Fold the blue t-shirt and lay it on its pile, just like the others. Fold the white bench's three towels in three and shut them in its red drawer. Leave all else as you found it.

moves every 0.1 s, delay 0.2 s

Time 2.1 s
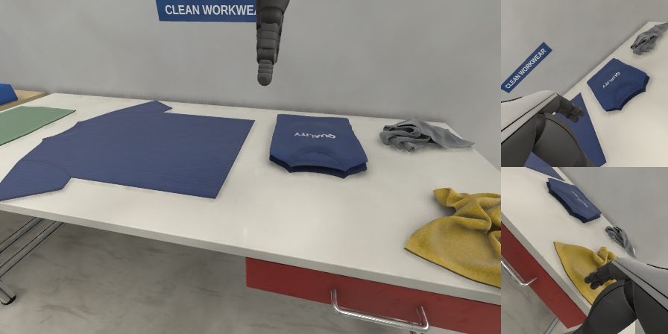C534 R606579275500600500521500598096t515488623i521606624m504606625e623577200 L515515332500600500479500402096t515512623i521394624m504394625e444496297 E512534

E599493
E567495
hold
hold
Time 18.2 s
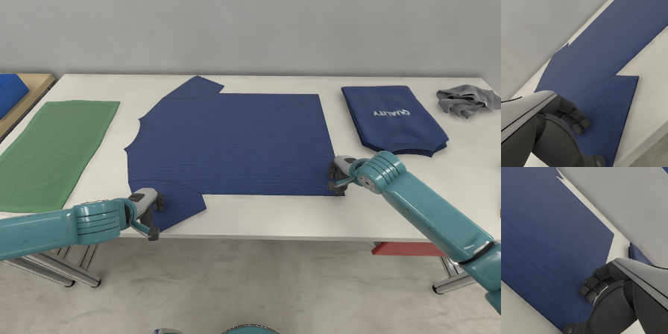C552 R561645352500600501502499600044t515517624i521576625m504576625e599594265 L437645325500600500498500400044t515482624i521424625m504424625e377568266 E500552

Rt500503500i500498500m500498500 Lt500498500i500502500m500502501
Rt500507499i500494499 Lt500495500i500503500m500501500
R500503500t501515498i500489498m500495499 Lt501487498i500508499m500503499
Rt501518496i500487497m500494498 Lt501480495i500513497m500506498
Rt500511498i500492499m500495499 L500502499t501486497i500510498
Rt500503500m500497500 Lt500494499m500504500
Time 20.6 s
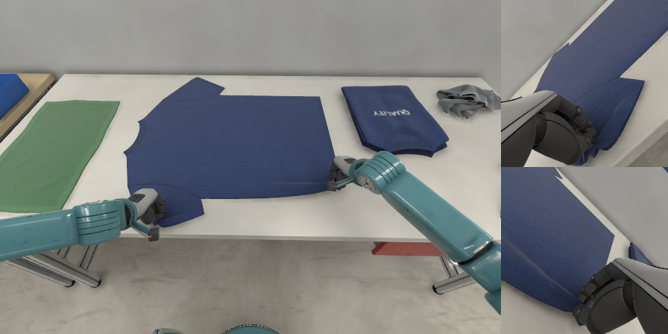C552 R561645352500600500502500600000t516542621i521557624m503556623e599594265 L437646325500600500498500400000t516450618i525447623m505445623e378568266 E500552

Rt503531483 Li497521489
Rt504532482i497474487m501488495 Lt505477486i498522489m501510496
Lt505476485i497522488m501511495
Li498523488
Rt504533481i497474487m500488494
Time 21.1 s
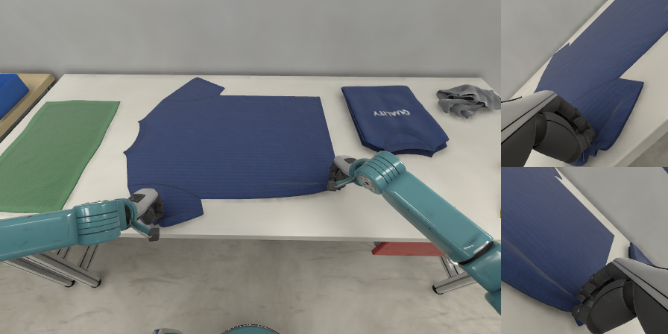C552 R561645352500600501502499600000t517542622i522557625m505556624e599594265 L437645325500600500498500400000t515449619i522447624m504445623e377568266 E500552

hold
Lt505475485
Ri497473487
R500501498499501500500m499488494 L499500499498500500500m501511495
R500500497498501500500t504534481 L499498498i498524487
R500498497498500500500i497473486m500488494 L499496497497500500500m501512495
R500496497t504535480m501488494 L500494497497500500500t505475484
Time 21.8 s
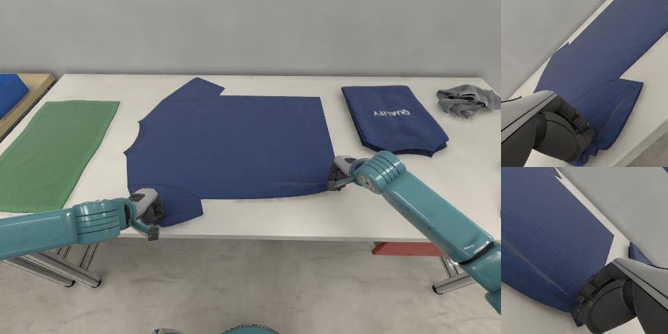C552 R561645352500600500502500600000t517541622i522556625m504555624e599594265 L437645325500600499498499400000t515449619i521446624m504445624e377568266 E500552

R500495496498500500500 L500493497497500500500
R500494495t504535480m501487494 L500493496496500501500
R500493494498500500500 L500492494495500500500
R500494493497500500500 L500492493495500500500t506474483
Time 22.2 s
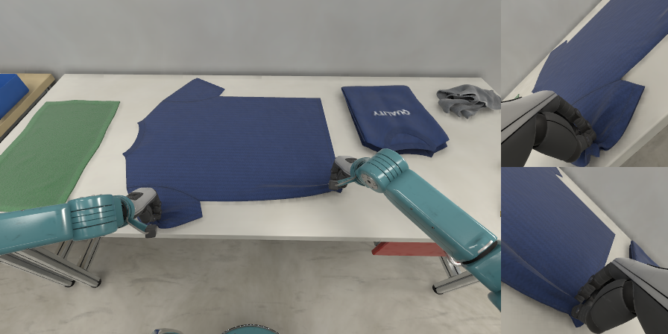C552 R561643350500600497502503600000t517541622i522556626m504555624e600594265 L436643323500600495498495400000t514450620i522448624m503446624e377566266 E500552

R500495492497500500500i497472485m499487493 L499494492494500500500
R500497490497500500500 L500496490494500500500
R500498488496500500500 L500497488494500500500
R500499486496500500500 L499497487494500500500
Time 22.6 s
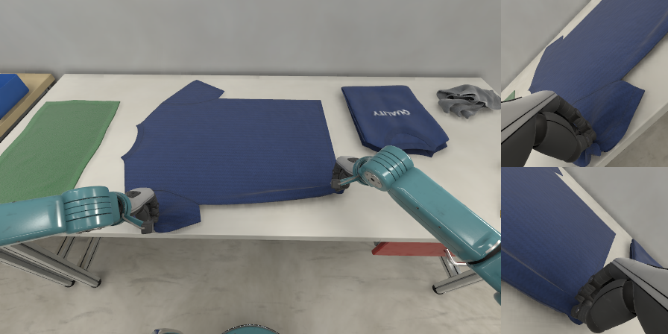C552 R561641346500600493502507600000t517541623i522556626m507554625e602593264 L436640319500599486498486401000t514450620i522448624m503446624e376564267 E500552

R499499484497500500500 L499497485494500500500
R500500482497500500500 L500497483494500500500
R500500481496500500500 L500498482493500501500
R500500480496500500500 L500499481493500501500
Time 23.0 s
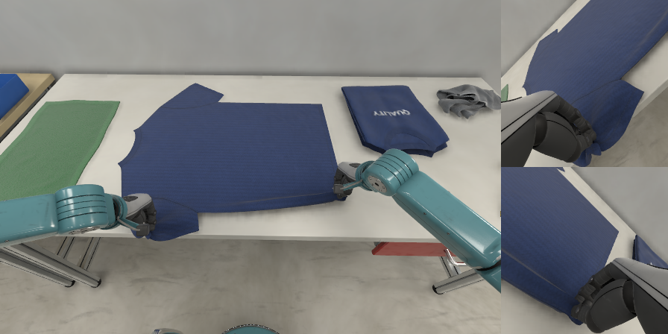C552 R561640340500599489502511599000t517541623i522556626m506554625e603593262 L436639313500598478498478402000t514450620i522448624m503446624e375563266 E500552

R499499480496500500500 L499499480493500500500
R499499478496500500500 L499499478493500500500
R499500478496500500500t504536479 L499499478494500500500
R500500479497500500500 L500499479494500500500e497495497
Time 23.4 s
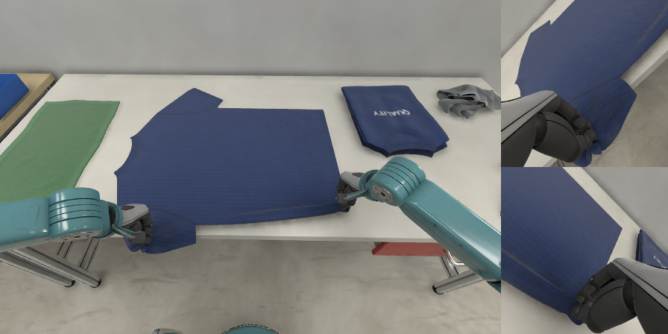C552 R561640331500599483502517599000t517541623i522556626m506554625e606592259 L436638305500595469498469405000t514450620i522448624m503446624e374561264 E500552

R500500479497500500500 L500499480494500500500e497495498
R500500480497500500500 L500499481495500500500
R500500482497500500500 L499500482496500500500
R499500483497500500500 L499500484496500500500
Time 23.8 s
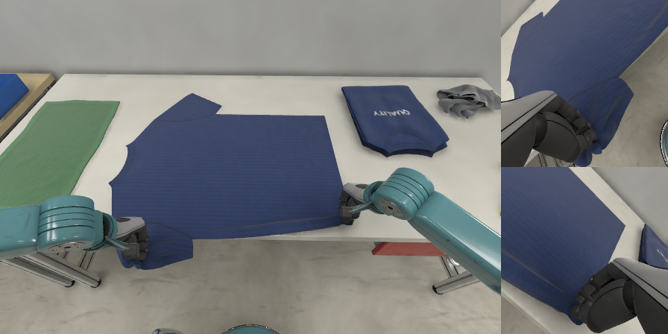C552 R561640322500598479502521598000t517541623i522556626m506554625e609591254 L436637295499592461498461408000t514450620i522448624m503446624e372560262 E500552

R499500485 L500500485496500500500
R500501487498500500500 L500500487497500500500
R500500489 L500501489497500500500
R500500489498500500500 L500501490
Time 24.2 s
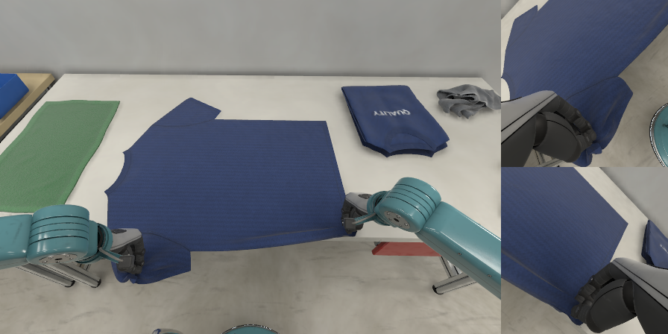C552 R560640315500597476502524597000t517541623i522556626m506554625e612590250 L436637288499590456498456410000t514450620i522448624m503446624e371559260 E500552

R500500491 L500500491498500501500
R500500493 L499500492498500501500
R500500496 L500500495
R500500498
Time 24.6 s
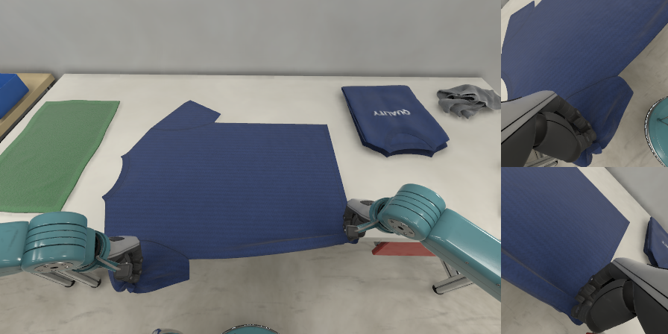C552 R560640311500597474502526597000t517541623i522556626m506554625e613590248 L436637284499588453498453412000t514450620i522448624m503446624e371559259 E500552

hold
hold
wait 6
R500499501 L500497501
L500493502
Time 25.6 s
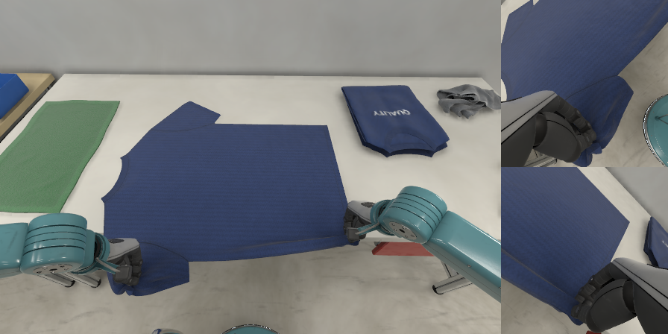C552 R560640310500597474502526597000t517541623i522556626m506554625e613590248 L436637284499588453498453412000t514450620i522448624m503446624e371559259 E500552

R500498501499500500500 L500491503
R500498501 L500491504
R500497502 L500491505499500500500
R500497502499500500500 L500491505
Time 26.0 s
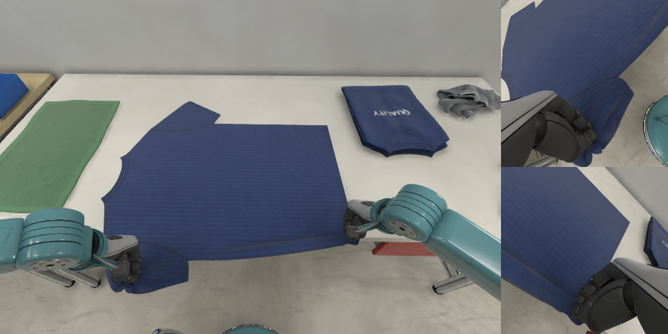C552 R560639310500596474502526596000t517541623i522556626m506554625e613590248 L436634284499588453498453412000t514450620i522448624m503446624e370558259 E500552

R500497502 L500490504
R500497502 L500489505
R500497502499500500500 L500488506
R500497502 L500488507499500500500
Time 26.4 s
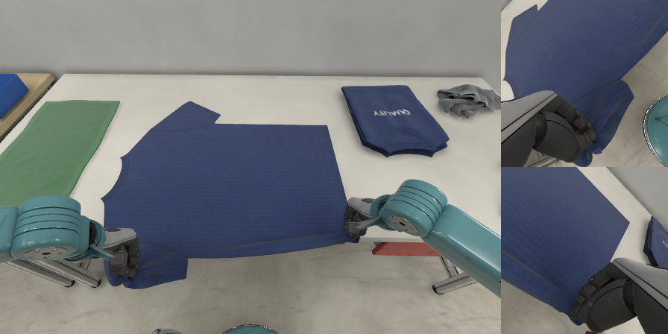C552 R560638311500596473502527596000t517541623i522556626m506554625e612590250 L436629287499588452498452412000t514450620i522448624m503446624e370556260 E500552

R501497502499500500500 L500487508
R501496503 L500487509499500500500
R500496503499500500500 L500486510
R500496504 L500486512499500500500
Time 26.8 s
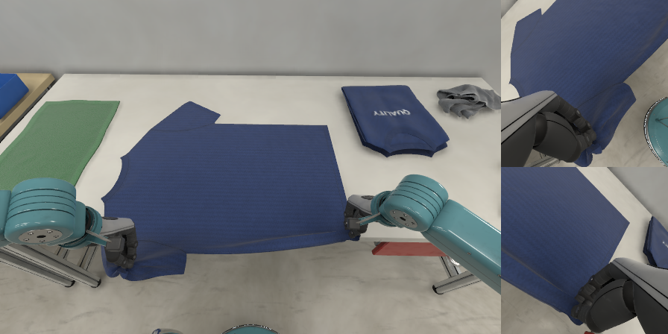C552 R560637312500596471502529596000t517541623i522556626m506554625e612590250 L436625289499587452498452413000t514450620i522448624m503446624e370555261 E500552

R500497504498500500500 L501486513
R500497504 L501487514499500500500
R500497505498500500500 L500487515
R500496506 L500487517e503492510
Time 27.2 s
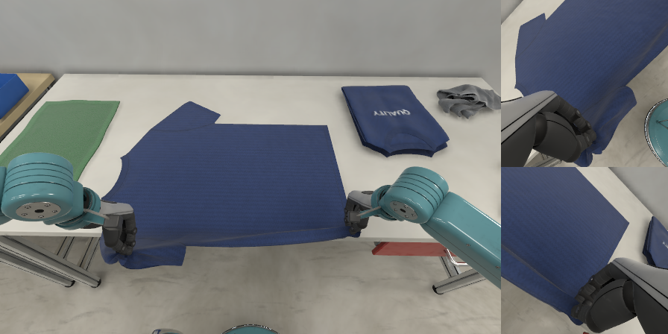C552 R560635314500595470502530595000t517541623i522556626m506554625e612589253 L436619295499587451498450413000t514450620i522448624m503446624e371553263 E500552

R500496506499500500500 L500486520e504493511
R500496507498500500500 L500486522
R500497507 L501487524
R500496508498500500500 L501487527
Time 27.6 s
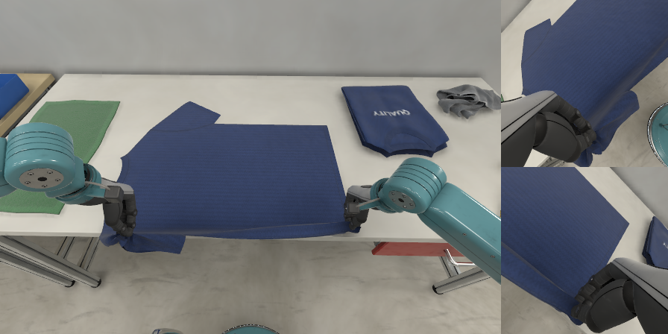C552 R560634316500594467502533594000t517541623i522556626m506554625e610590256 L436612303499587450498450413000t514450620i522448624m503446624e373551269 E500552

R501497508 L501488529
R500497509498500500500 L500489530
R500498510 L500491530
R500498510498500500500 L501494530
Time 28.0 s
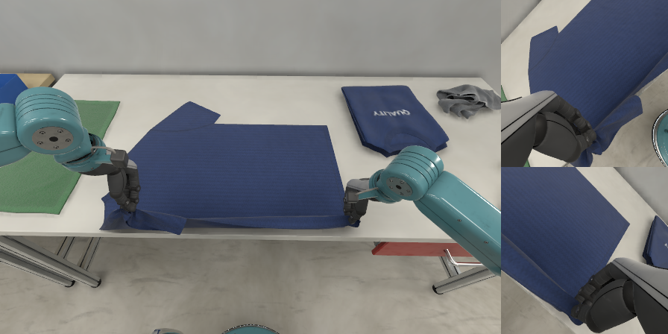C552 R561632319500594465502535594000t517541623i522556626m506554625e609589259 L436608314499587450498450414000t514450620i522448624m503446624e376551274 E500552

R500499509 L501497530501500500500
R500500509498500501500 L501500530502500500500
R501501510498500500500 L500504530503500500500
R501502510498500500500 L500507530503500500500
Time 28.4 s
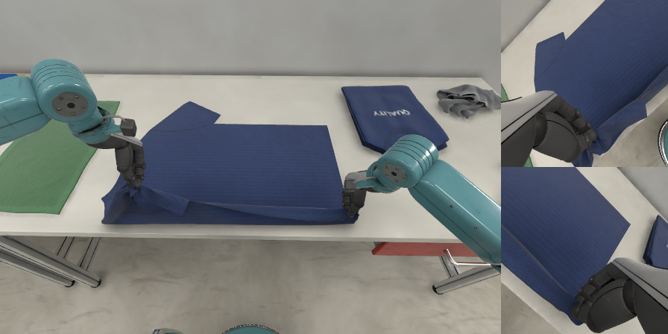C552 R560632324499592462502538592000t517541623i522556626m506554625e606589264 L437606328499587451498451413000t514450620i522448624m503446624e382551282 E500552

R500502510498500500500 L501509530503500500500e513500514
R500503510498500500500 L501511529503500500500e513502513
R500503510498500500500 L501512528503500500500e513505511
R500503509 L500514526503500500500e514506511
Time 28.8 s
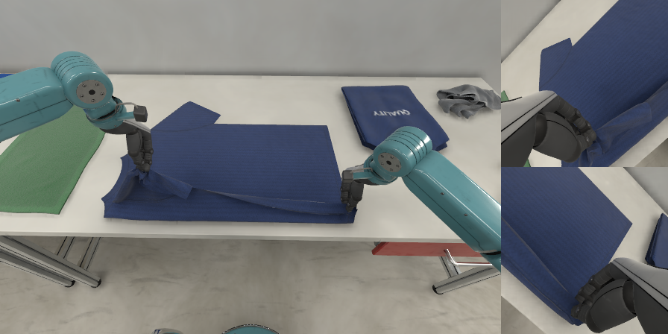C552 R561632328499591459502541591000t517541623i522556626m506554625e604589267 L437609341499589454498454411000t514450620i522448624m503446624e387552288 E500552

R500503508499500500500 L500514523503500500500
R500504507498500500500 L500514521503500500500
R500504506498500500500 L500514519503500500500
R501503506498500500500 L501514516503500500500
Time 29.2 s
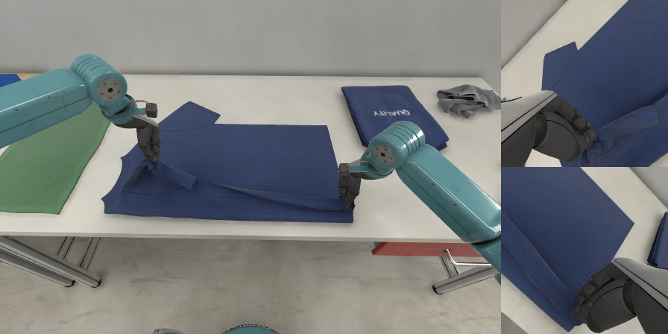C552 R561634331499590457502543590000t517541623i522556626m506554625e601589270 L437615352499590457498457410000t514450620i522448624m503446624e393555292 E500552

R501504505 L501514514503500500500
R500504505499500500500 L500514513
R500504504499500500500 L500515512502500500500
R500504504498500500500 L500515511502500500500
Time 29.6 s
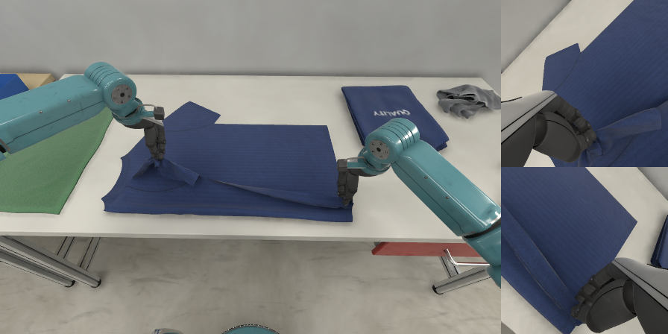C552 R561636333499589455502545589000t517541623i522556626m506554625e600589272 L437621357499591460498460409000t514450620i522448624m503446624e396557294 E500552

R500504503 L500515510502500500500
R500504503 L500514509502499500500
R500504503499500500500 L501513508502500500500
R500504502 L500513507502500500500
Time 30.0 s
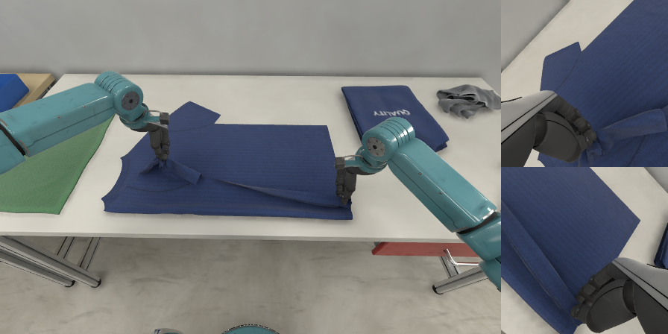C552 R561637335499588453502547588000t517541623i522556626m506554625e598589274 L437627362499592462498462408000t514450620i522448624m503446624e401560295 E500552

R500503502499500500500 L500512506
R500503502 L500511505502500500500
R500503502499500500500 L500510505
R500503502 L500510504
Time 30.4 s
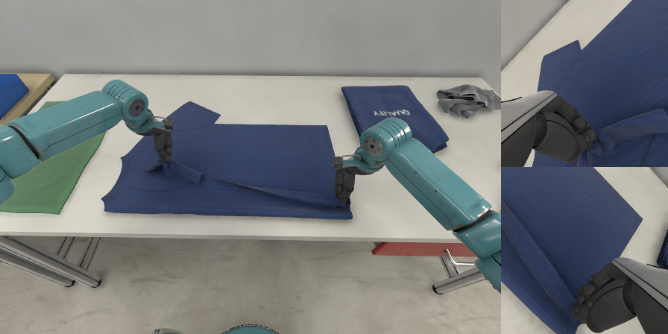C552 R561639336499587452502548587000t517541623i522556626m506554625e597589275 L437632365499593464498464407000t514450620i522448624m503446624e404563296 E500552

R500502502 L500510504501500500500
R501502501 L500509503
R500502501499500500500 L500508503
R500503501 L500508503501500500500
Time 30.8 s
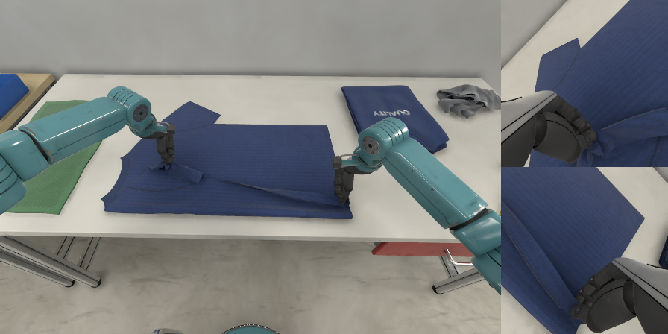C552 R561640337499587451502549587000t517541623i522556626m506554625e596589275 L437637367499594465498465406000t514450620i522448624m503446624e406565297 E500552

hold
L500502500
hold
hold
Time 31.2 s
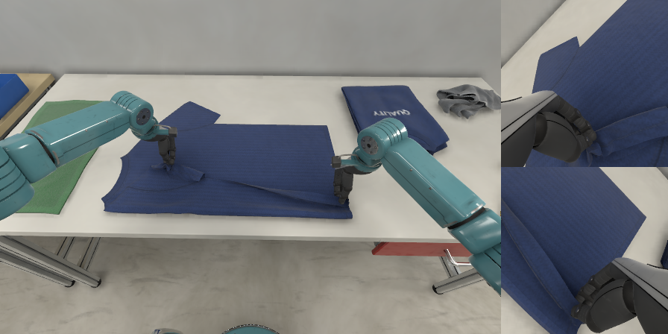C552 R561641337499587450502550587000t517541623i522556626m506554625e596589276 L437639368499594466498466406000t514450620i522448624m503446624e408566297 E500552

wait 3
R500499499499500500500 L500497499499500500500
R500498498 L500495497498500500500
R500497497498500500500 L500493495498500500500
R500498495497501500500 L500493493497500500500
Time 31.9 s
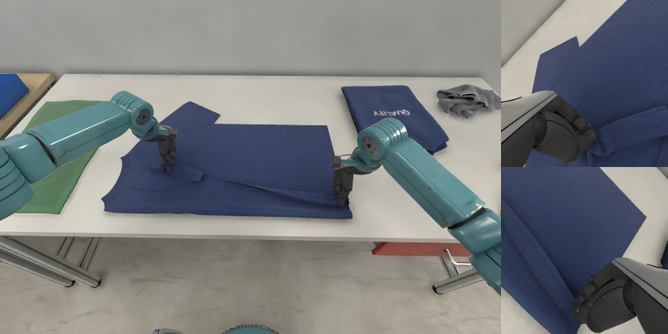C552 R561640337499586449502551586000t517541623i522556626m506554625e596589276 L437639367499594465498465406000t514450620i522448624m503446624e408566297 E500552

R500498495496501500500 L500493493496500500500
R500498495496500500500 L500494492495500500500
R500499496496500500500 L500496493494500500500
R500501496495500500500 L500499494494500500500
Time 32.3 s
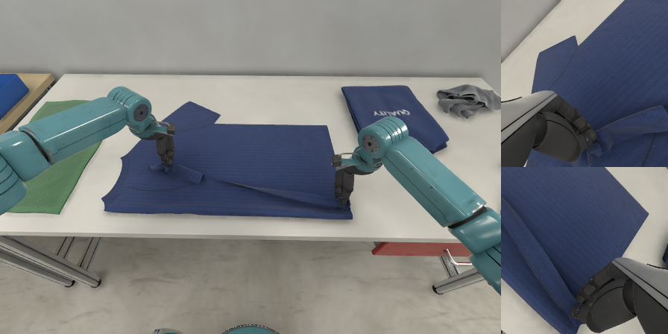C552 R561639335499584446502554584000t517541623i522556626m506554625e596589276 L437636364499592461498461408000t514450620i522448624m503446624e406564297 E500552

R500503497495500500500 L500504495495500500500
R500504498495500500500 L500509496496500500500
R500505499495500500500 L500512497496500501500
R500505500496500500500 L500512498497500501500
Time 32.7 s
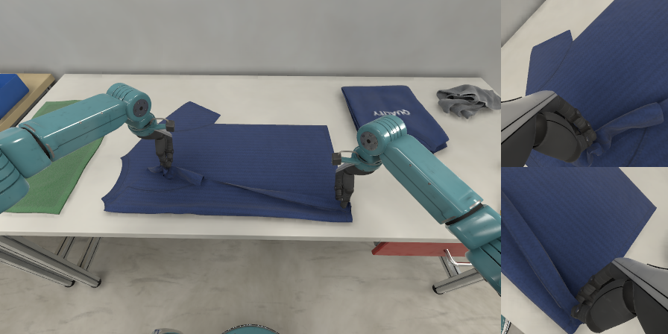C552 R561640333499581441502559581000t517541623i522556626m506554625e595589277 L437636362499589455498455411000t514450620i522448624m503446624e408564298 E500552

R500505500 L500510499498500500500
R500504500499500500500 L499508499
R500502500499500500500 L500505500
R500501500 L500502500
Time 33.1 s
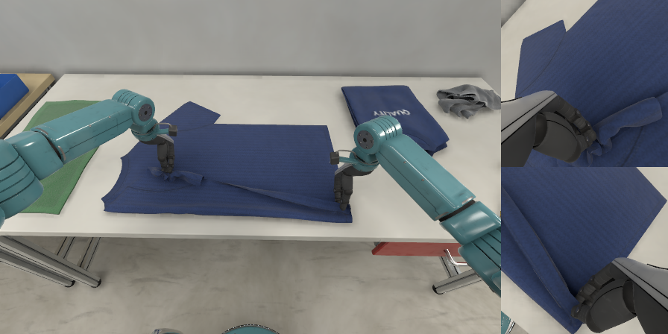C552 R561642332499577436502564577000t517541623i522556626m506554625e593589279 L437641361499587450498450413000t514450620i522448624m503446624e411567299 E500552

hold
hold
hold
hold
hold
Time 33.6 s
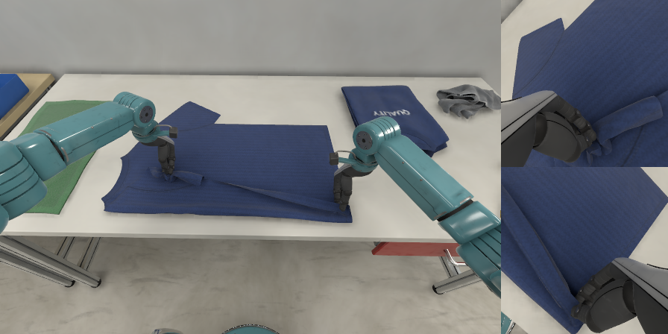C552 R561642332499577436502564577000t517541623i522556626m506554625e592589279 L437641361499587450498450413000t514450620i522448624m503446624e412567299 E500552

hold
R500500501501500500500t503535480i497473486 L500500501t506475485i497522488
R500499502502500500500t501524489i498481491m498493496 L500500502501500500500t504486493i498514493m502507497
R501499503503500500500t499505498i499495497m498501499 L501500503t502504502i499501499m501499500
R501500503504500500500t498495501i499502499m498504500 L500500503502500500500t501514504i500495501m501496501
R500500503505500500500t497491502i499505500m499507501 L500500504503500500500t500519504i500494500m500492501
R500500503505500500500m500505501 L500500504503500500500t501516504i500495501m500495501
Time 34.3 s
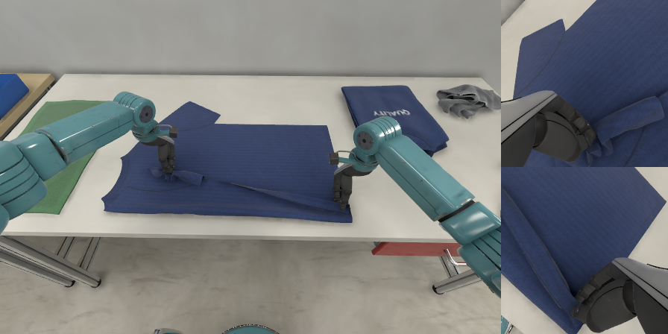C552 R561642334499579439502561579000t517541623i522556625m504556625e593589278 L437641361499587451498451413000t515451620i521445625m504446624e412567299 E500552

R500500504505500500500t499492501i500505501m500504501 L500500504504500500500i500493501m500495501e496497500
R500499504506500500500t500497500i500502500m500502500 L500500505505500500500i500494500
R500499505507500500500i500502500m500502500 L500500505506500500500t500502500i500494500m500497500
R500500505508500500500 L500500505506500500500
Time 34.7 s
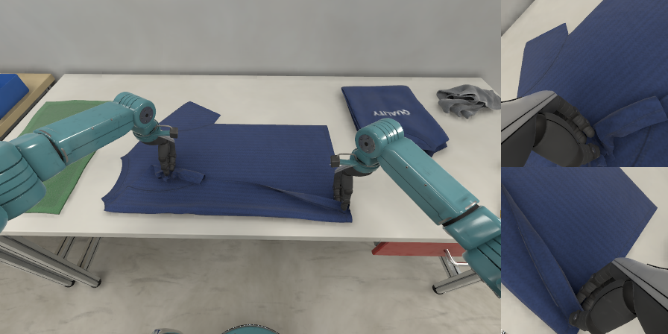C552 R561642335499583444502556583014t515532625i521561625m504561626e594589277 L437641363499589455498455411013t515468625i521440625m504440625e411566298 E500552

R500500506509500500500t500498500i500502500m500502500e508500494 L500500506507500500500t500502500m500498500
R500500507510500500500i500502500 L500500507508499499500t500502500m500498500
R500500508511500500500t500497500i500503500m500503500 L500501508508500499500t500503500m500497500
R500500508511500500500i500502500 L500501508509500500500
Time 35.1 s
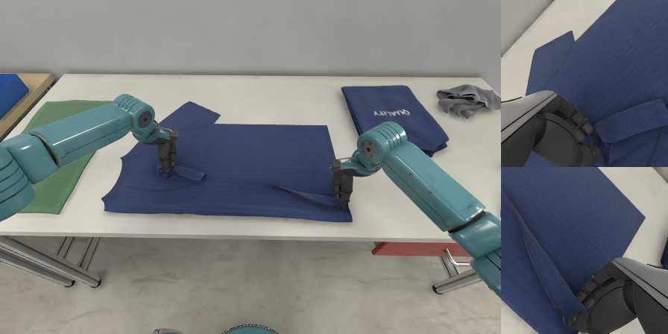C552 R561642338499589454502546589017t515531625i521563625m504563626e597590275 L437641366499593464498464407019t515470625i521435625m504437625e408566297 E500552

R500500508511500500500t500497500i500503500m500503500 L501500509509500500500t500503500i500498500m500497500
R500500510512500499500t500498500 L501499510509500500500
R501500511512500499500t500496500i500503500m500503500 L500499512510500500500t500503500i500497500m500497500
R500498512512500500500t500498500m500502500 L500500513510500500500
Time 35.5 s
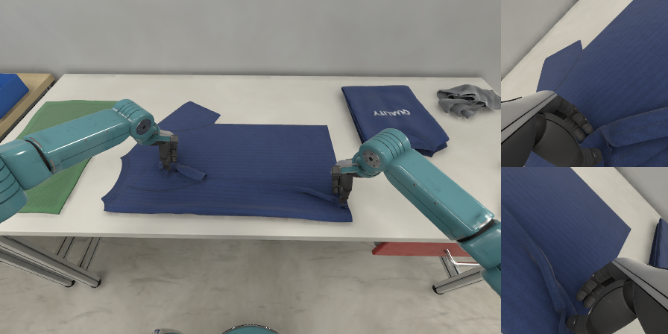C552 R561642342499595469502531595023t515528625i521566625m504566626e599591271 L438642370499597476498476403024t515473625i521434625m504434625e406567296 E500552

R500498513512500500500t500496500i500504500m500504500 L500499514509500499500t500503500i500497500m500497500
R500498514512500500500t500498500i500502500m500502500 L501498515509500499500
R500497513512500500500t501496500i500503500m500503500 L500498514509500500500t500503500i500497500m500497500
R501496512510500500500t501498500 L499498512508500500500m500499500
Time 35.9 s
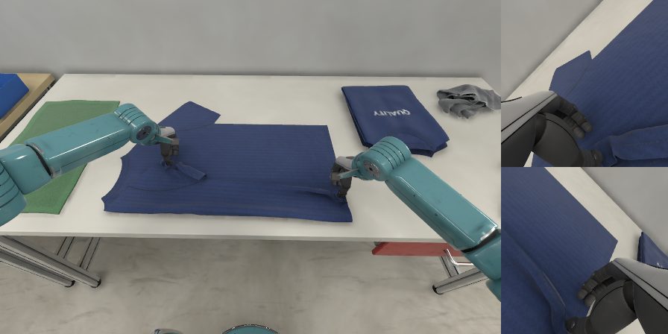C552 R561642347500599486502514599030t515525625i521569625m504569626e600592268 L438641376500599489498489401030t515476625i521431625m504430625e405568295 E500552

R501493512506500500500t500497500i500503500m500503500 L499494510t500503500i500497500m500497500
R501490512 L499490509m500498500
R501486512t500498500i500502500m500502500 L499486509t500502500i500498500m500498500
R501484510t500498500 L499484508t500502500m500498500
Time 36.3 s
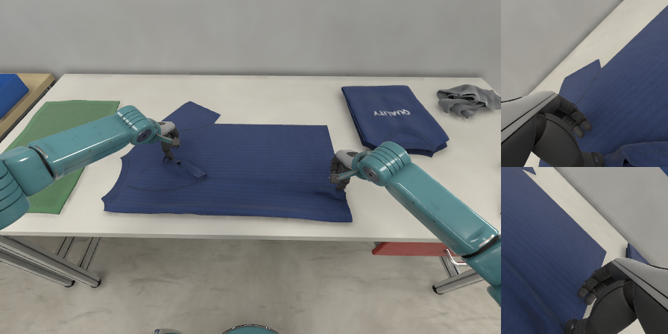C552 R561639354500600500502500600037t515521625i521573625m504573626e600592268 L437639382500600500498500400037t515479625i521427625m504427625e407569295 E500552

R501482509i500501500m500501500 L499482506i500499500
R502482507t500498500i500501500m500501500 L498482505t501502500i500499500e497488503
R502482507 L498482504i500499500
R502484506i500501500m500501500 L498484504i500499500m500499500
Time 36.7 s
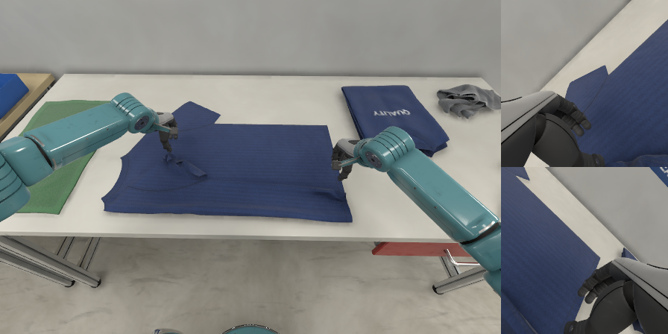C552 R562633358500600500502500600040t515519625i521574625m504574626e599591271 L437633385500600500498500400040t515481625i521426625m504425625e407566296 E500552

R501486505 L498486503t500501500
R500488504i500501500 L498487502i500499500
R500488505 L499488502
R500489504 L499489502
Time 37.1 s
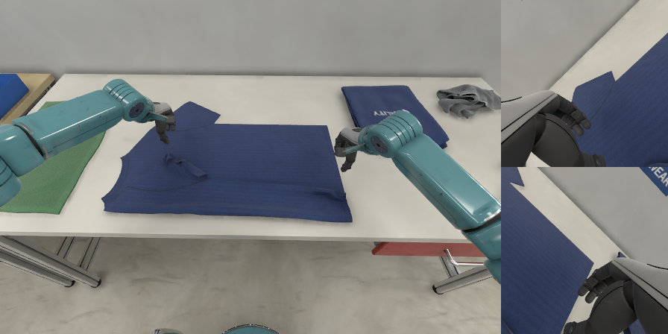C552 R563626360500600500502500600042t515518624i521575625m504575626e599588274 L436626386500600500498500400043t515482625i521425625m504424625e405562297 E500552

R501494502
hold
L500500500
R500500500
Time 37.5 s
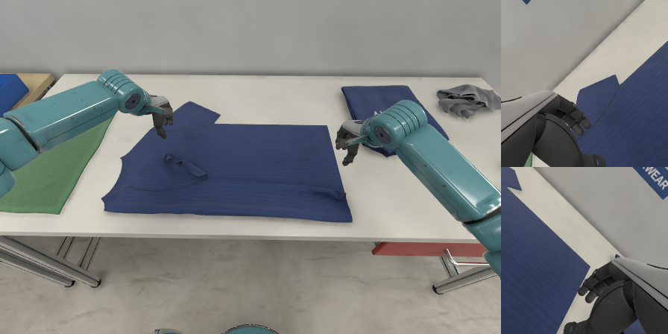C552 R563622362500600500502500600043t515518624i521576625m504576626e599587276 L436622387500600500498500400043t515482625i521424625m504424625e405560298 E500552

B501500500
B508500499
B522500498
B538501498
R500502504500500500500 B550501497
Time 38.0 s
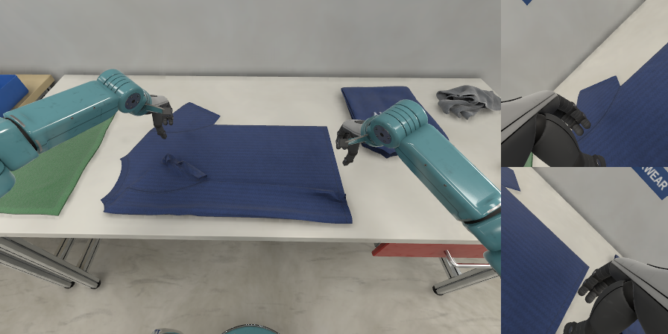C552 R563622362500600500502500600043t515518625i521576625m504576626e599587276 L436622387500600500498500400043t515482625i521424625m504424625e405561298 E500552

B556502496
R500500500 B555502496
B550501497
B540501498
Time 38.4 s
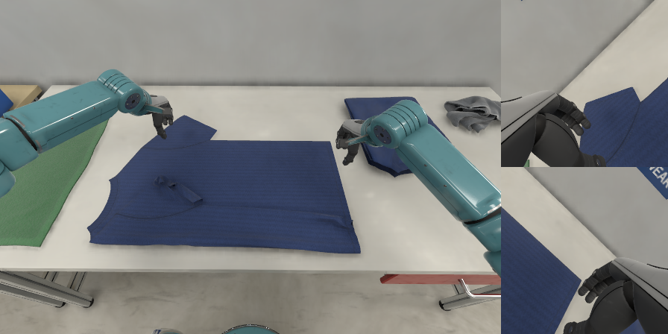C552 R563622362500600500502500600043t515518625i521576625m504576626e599587272 L436622387500600500498500400043t515482625i521424625m504424625e405560294 E500552

B526501498
B510500499
hold
hold
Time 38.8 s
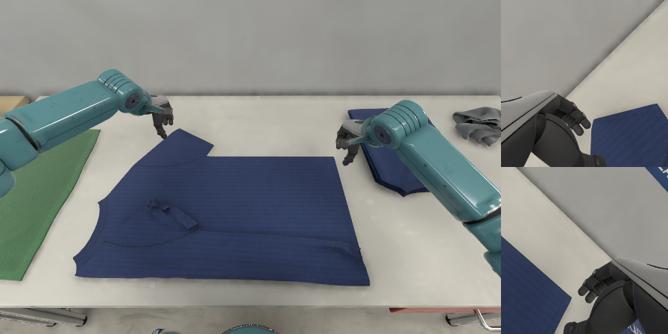C552 R563622362500600500502500600043t515518625i521576625m504576626e600587275 L436623387500600499498499400043t515482625i521424625m504424625e405560297 E500552

hold
hold
hold
hold
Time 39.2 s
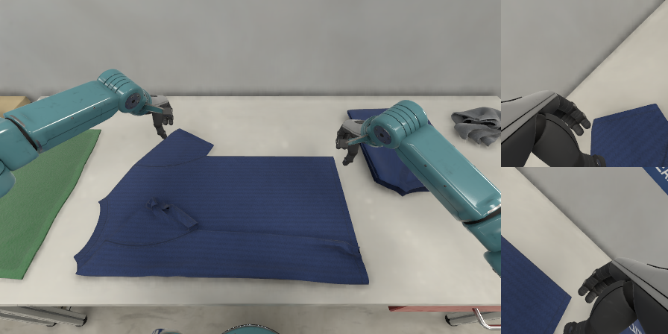C552 R563622362500600500502500600043t515518625i521576625m504576626e599587276 L436622387500600500498500400043t515482625i521424625m504424625e405560298 E500552

R500501500 L500501500
R500506500e496510499 L500507500e502516498
R500515500e493523499 L501515500e503535496
R500523500e492532499 L500524500499500500500e504545496
